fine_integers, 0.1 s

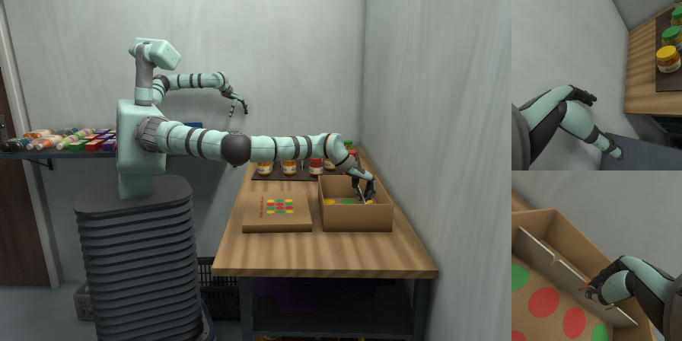R 647 -533 62, 6 2 -100, 87 -49 4, 0, tips 12 31 105, 17 43 106, 3 45 105. L 544 413 194, 0 0 -100, -94 -33 0, 81, tips 13 10 103, 18 -89 104, 3 -90 105. Base. Camera -49 -1532 546, 31 90 -31, 94 -34 -4
64688,-53289,6223,26986,15773,874,17,1235,3139,10474,1720,4328,10571,346,4505,10514,54421,41324,19379,-25630,18135,-44,8060,1268,1034,10331,1783,-8903,10426,345,-8953,10525,0,0,0

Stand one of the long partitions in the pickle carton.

64751,-53268,5499,26901,15789,855,0,1293,3548,10356,1695,3984,10454,351,4418,10450,54413,41338,19367,-25640,18140,-55,8060,1268,1034,10331,1783,-8904,10426,345,-8953,10525,-6,-3,1
